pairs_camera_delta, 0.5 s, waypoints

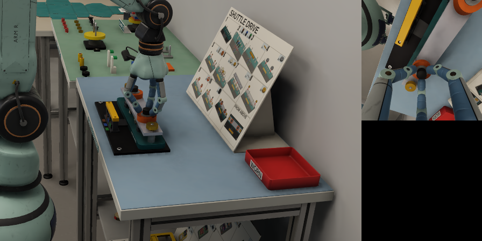R -87 -33 1426, -9 90 42, 96 -4 29, 25, tips 0 -20 145, 16 10 146, -19 11 145. Base. Camera 639, 8 -91 -40

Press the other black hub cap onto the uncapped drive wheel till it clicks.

position x=+1 y=-11 z=-5 grip=+7 thumb thumb_x=+0 thumb_y=-4 thumb_z=+0 index index_x=+5 index_y=+2 index_z=+1 middle middle_x=-2 middle_y=+1 middle_z=+1
